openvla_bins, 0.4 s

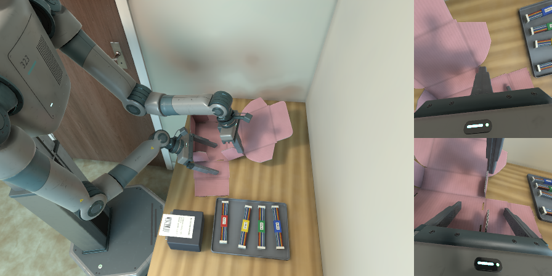R 32 87 1196, 85 31 43, 2 79 -61, 128. L 136 48 1134, 34 64 69, -24 77 -59, 0. Base. Camera 1794, -5 -62 -78

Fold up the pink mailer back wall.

128 128 128 128 128 128 255 96 127 128 126 137 121 0 128 128 128
